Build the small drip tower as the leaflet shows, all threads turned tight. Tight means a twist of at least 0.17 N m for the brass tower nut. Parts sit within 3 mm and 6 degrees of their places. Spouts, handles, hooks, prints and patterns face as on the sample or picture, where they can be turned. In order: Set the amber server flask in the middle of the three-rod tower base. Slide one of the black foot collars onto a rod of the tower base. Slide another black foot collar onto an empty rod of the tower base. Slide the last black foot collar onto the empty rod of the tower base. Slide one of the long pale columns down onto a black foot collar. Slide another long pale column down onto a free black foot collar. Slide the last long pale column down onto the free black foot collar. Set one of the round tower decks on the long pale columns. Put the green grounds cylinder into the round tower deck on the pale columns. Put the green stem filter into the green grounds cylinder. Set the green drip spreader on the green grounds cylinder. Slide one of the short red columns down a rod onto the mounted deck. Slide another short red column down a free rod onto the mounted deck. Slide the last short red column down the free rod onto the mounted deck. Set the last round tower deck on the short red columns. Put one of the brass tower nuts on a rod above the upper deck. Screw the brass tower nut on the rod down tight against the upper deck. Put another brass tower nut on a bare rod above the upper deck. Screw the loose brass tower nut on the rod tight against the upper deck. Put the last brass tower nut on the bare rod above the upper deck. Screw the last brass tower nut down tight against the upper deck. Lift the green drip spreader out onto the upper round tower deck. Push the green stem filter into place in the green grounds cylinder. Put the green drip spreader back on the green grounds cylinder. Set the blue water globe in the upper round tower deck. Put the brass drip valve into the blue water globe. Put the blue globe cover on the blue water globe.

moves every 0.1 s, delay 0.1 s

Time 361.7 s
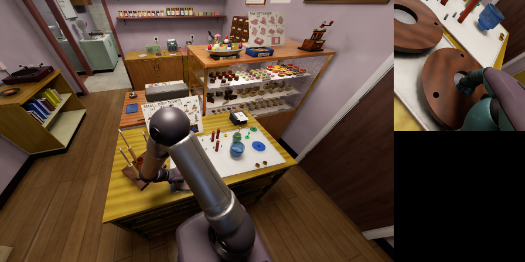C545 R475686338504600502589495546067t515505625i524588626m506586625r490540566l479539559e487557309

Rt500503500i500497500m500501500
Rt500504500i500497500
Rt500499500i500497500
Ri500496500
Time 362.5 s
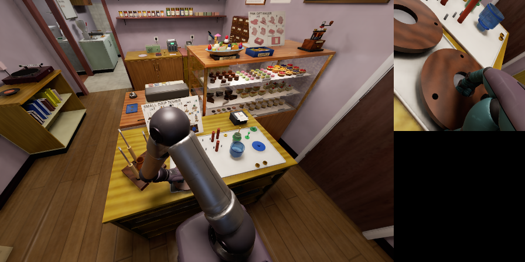C545 R475686338504600502589495546061t515507625i524582626m506585625r490540566l479539559e487557309

R501498500t503537492i499482497m500483496
R501493500499499500500t503538490i499479496m499480495r500500497l501501497
R501485500499497500500r500500497
R501473499499493500500l500500498
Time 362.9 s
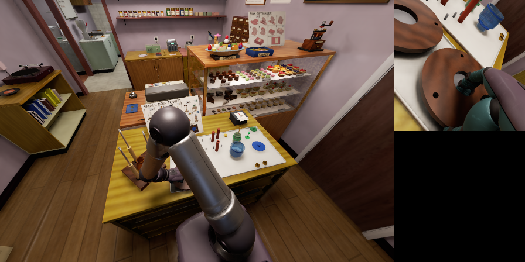C545 R475685338504600502588496546055t515511624i524581626m507582625r490540562l479540556e488555309

R501462498500489500500t503538491r500500497l500500498
R500451498500484499500
R499445498500480499500r500501497l500501498
R497440498499477499500
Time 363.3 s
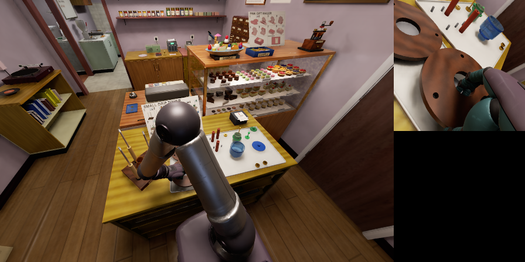C545 R475672338504600502581496558055t515511624i523581625m507582625r490540559l479540553e498546300

R496439497499476499500
R495437496500476499500r499501499l500501498
R494437495500476500500
R491435494501476500500
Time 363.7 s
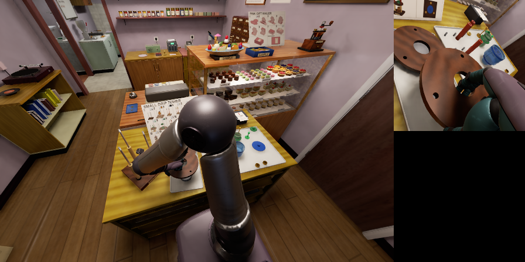C545 R473652337504600502562496578055t515511624i523581625m507582625r490541557l478541551e513536286

R489435494501476500500r500501499
R486435495501476500500
R484435496501476501500
R480436497501475501500
